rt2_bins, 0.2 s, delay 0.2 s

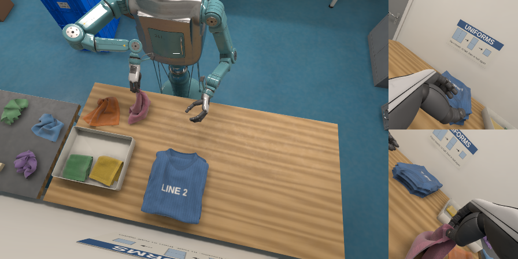R 421 -106 986, 27 0 -96, 96 0 27, 2, tips 16 42 122, 20 59 125, 4 58 125. L 523 212 995, 60 -76 -25, -79 -62 0, 36, tips 15 -22 125, 21 -72 126, 4 -73 125. Base. Camera 980 336 1982, -36 -8 -93, -20 98 -1

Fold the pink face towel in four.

0 139 134 149 126 121 118 255 128 128 128 128 128 128 128 128 128 128 128 128 128 128 128 159 128 128 128 128 128 128 128 128 128 128 128 128
